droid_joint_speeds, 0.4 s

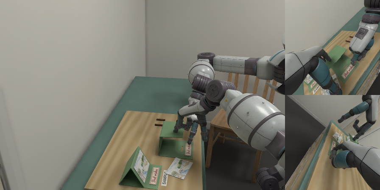R joints 117 52 -85 127 66 -58 12, 638 -57 39, 18 -9 -98, 44 90 -1, 0, tips 45 96 117, 41 132 150, 8 50 80. L joints 115 54 -69 122 72 -73 33, 682 110 140, -1 0 -100, -81 58 0, 76, tips 21 8 153, 22 -123 155, 8 -55 93. Torso joints 289. Camera 938 1025 719, -6 -92 -40, -100 7 -1

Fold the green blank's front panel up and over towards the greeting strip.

[0.14, 0.11, 0.06, 0.06, 0.23, -0.02, -0.08, 1.00, 0.000, 0.000, 0.000, -0.002, 0.014, -0.003, 0.000, 0.000, 0.000, 0.01, 0.00, 0.00, 0.01, 0.00, -0.01, 0.01, 0.36, 0.000, 0.000, 0.000, 0.000, 0.000, 0.000, 0.000, 0.000, 0.000, -0.002]
